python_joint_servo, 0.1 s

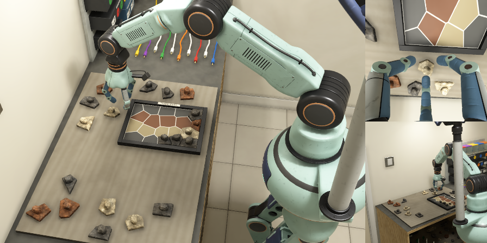R joints 14 53 70 1 53 -79, 600 -159 83, -1 0 -100, 44 90 -1, 45, tips 0 -30 147, 26 15 146, -26 15 146. Torso joints 315. Base. Camera 222 876 1145, 11 -67 -73, -99 -17 1
arm.servo_j([0.252, 0.919, 1.226, 0.016, 0.929, -1.382])
arm.gripper.move(0.045)
arm.move_thumb(0.000, -0.030, 0.147)
arm.move_index(0.026, 0.015, 0.146)
arm.move_middle(-0.026, 0.015, 0.146)
torso.move(0.315)
base.move(0.000, 0.000, 0.000)

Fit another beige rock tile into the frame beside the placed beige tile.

arm.servo_j([0.233, 1.015, 1.028, 0.013, 1.021, -1.269])
